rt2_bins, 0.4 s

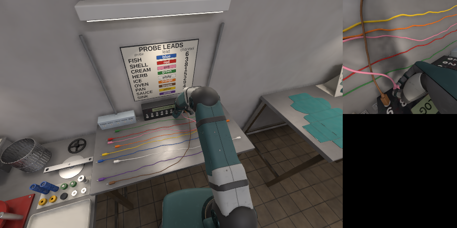R 719 91 893, 67 -42 -61, -19 70 -69, 0, tips 15 36 124, 16 57 126, 7 44 67. Base. Head 0 48. Camera 19 172 1661, 67 -1 -74, -1 -100 0

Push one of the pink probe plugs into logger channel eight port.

0 132 129 128 128 128 128 255 129 128 128 128 128 128 128 128 126 128 128 128 128 128
